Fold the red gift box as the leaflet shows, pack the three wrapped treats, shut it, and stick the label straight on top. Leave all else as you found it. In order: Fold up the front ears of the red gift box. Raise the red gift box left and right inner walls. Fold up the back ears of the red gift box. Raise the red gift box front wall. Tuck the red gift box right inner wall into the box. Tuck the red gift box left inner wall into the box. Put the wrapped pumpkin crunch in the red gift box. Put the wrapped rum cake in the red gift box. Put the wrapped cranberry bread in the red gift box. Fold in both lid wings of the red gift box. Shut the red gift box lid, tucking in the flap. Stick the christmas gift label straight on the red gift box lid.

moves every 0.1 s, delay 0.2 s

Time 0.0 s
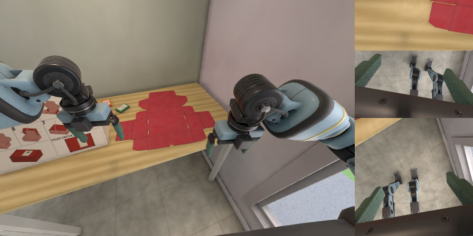C543 R540589304500600500599500510110e612560291 L438582313500600500599500510110e377538267

hold
B503502499
B511509498
B521517495
B530524493
B536529492
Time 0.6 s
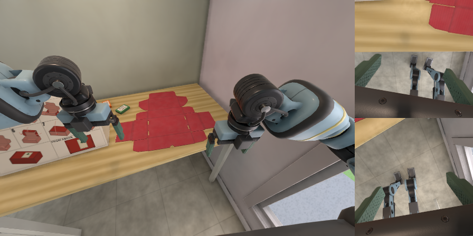C543 R540589305499600500599501510110e611560292 L438582313500600501599500510110e376538268

B539531492
B538530492
B533526493
B525520494
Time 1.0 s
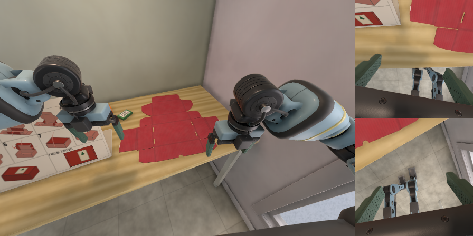C543 R540589304500600500599500510110e612560291 L438582313500600500599500510110e377538267

B515512496
hold
hold
B500500500
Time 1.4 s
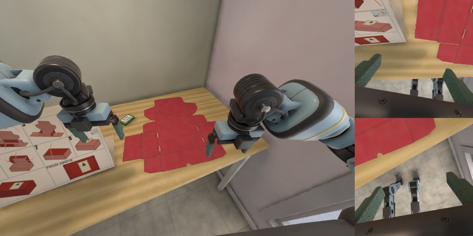C543 R540589304500600499599500510110e612560290 L438582313500600500599500510110e377538266

hold
L500502501499499499500
L504501499499498497500
L509500497499497495500
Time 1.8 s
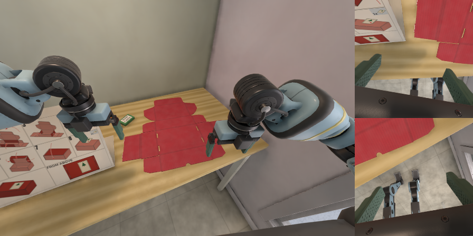C543 R540589304500600500599500510110e612560291 L438582313501600500599499511110e377538267

L512501496498496494500
L514502496496494492500e500499500
L517501495495492491500e500498500
L520499494495491489500e500501500
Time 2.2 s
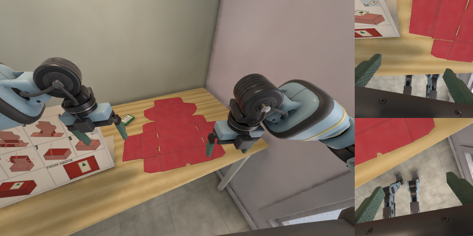C543 R540589304500600500599500510110e612560291 L443583311510599497598491517110e377539267

L524498493493490488500e499504500
L526497493492488486500e500502500
L528495493490486485500e499502499
L529492492488484484500e499503499
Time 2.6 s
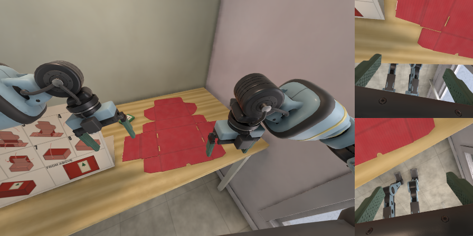C543 R540589304500600500599500510110e612560291 L453582309528595490591477533110e377539267

L531489493486483483500e500503500
L533485494484481482500e500503500
L533481496482480481500e500504500
L532478499479478481500e499507500
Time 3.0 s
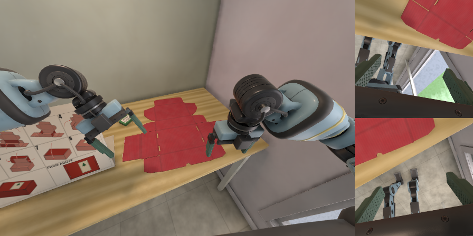C543 R540589305500600500599500510110e612560291 L466578306554582483572466561110e377541267

L531474503476477481500e498506499
L529470506473476480500e499505499
L526467511471475480500e498504498
L522467516468475480500e499506499
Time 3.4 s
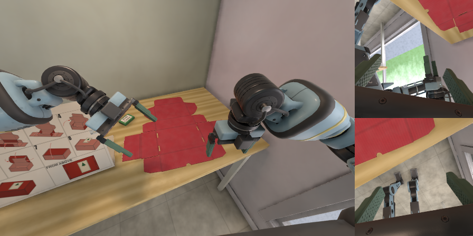C543 R540589304500600500599500510110e612560291 L479566307581556482537477590110e377542267

L518466522465475479500e499507499
L512465528462474479500e499505499
L505470534459474479500e498506498
L498472539458475479500e497505497
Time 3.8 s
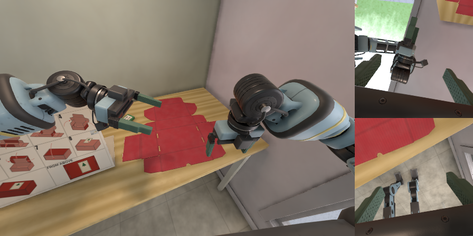C543 R540589304500600500599500510110e612560291 L487552316597522496499522597110e376544267

L492477543458475478500e498504497
L485484544457475478500
L478491544457475478500
L471500543457474479500
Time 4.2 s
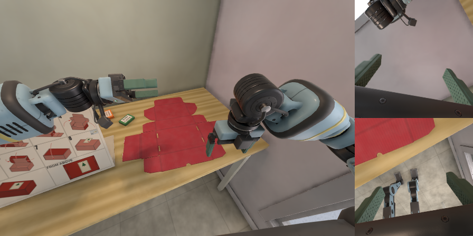C543 R540589305500600500599500510110e612560291 L484542334596497527485578561110e375546266

L466508538459474480500
L462516532461474482500
L460524525463474485500e491496488
L459530517465475489500e490496487
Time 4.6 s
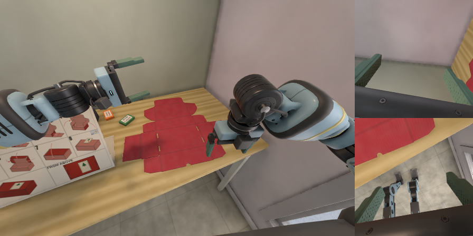C543 R540589304500600500599500510110e612560291 L470545350577499564501600500110e372547261

L459536508467476492500
L459538501469477495500
L460539495471477498500e493498489
L462542489473478501500e495502491
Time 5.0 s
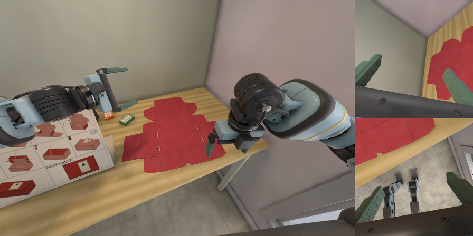C543 R540588304500600500599500510110e612560291 L452559354552527581523587457110e368544256

L464541484474480503500e496502493
L465539481475482505500e497501495
L468537478476483506500e499502498
L470532476477484507500e500502500
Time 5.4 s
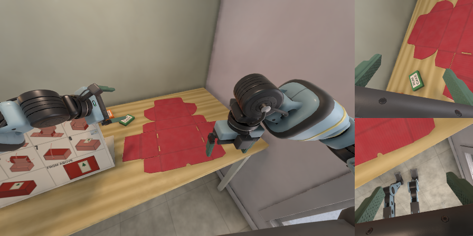C543 R540589304500600499599500510110e612560291 L436577348526559576537567435110e366545252

L472530475477484507500e502503503
L476528475478483506500e504505507
L481523477478482505500e507504512
L488521480478479502500e512506519
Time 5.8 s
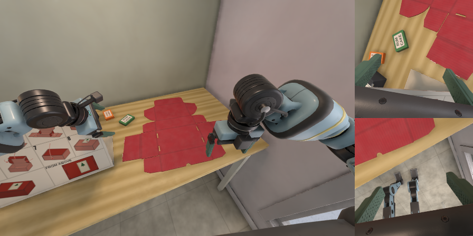C543 R540589304500600500599500510110e612560291 L424590337503583556549548427110e366547253

L500514490481475498500e518506526
L513511499485473496500e523507531
L523506508489473494500
L528504512493475493500
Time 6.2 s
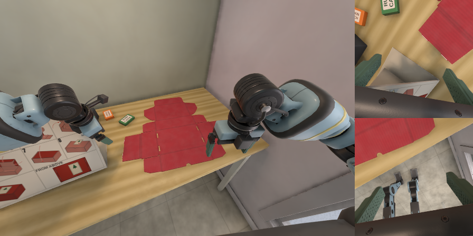C543 R540589304500600500599500510110e612560291 L424596332490595529574527438110e374549263

L530502513495477493500
L531502512496479493500
L532502511496480494500
L531502510496481495500
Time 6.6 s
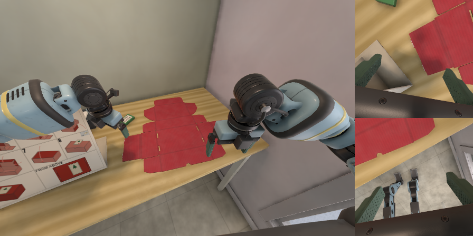C543 R540589304500600500599500510110e612560291 L436598337492598517593514466110e385551275

L530501508496482495500
L528501506497483495500
L526502505497485496500
L524502504497486497500
